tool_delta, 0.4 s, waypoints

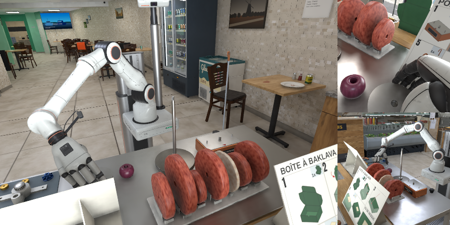R -294 527 606, 32 93 17, 59 -6 -80, 105, tips 21 6 177, 30 134 178, 6 132 178, -18 127 172, -39 127 155. Camera 571, -2 40 91, 100 4 0

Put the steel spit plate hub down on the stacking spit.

R504501487500500500485t503532498i499477501m501489499r500499500l500502499
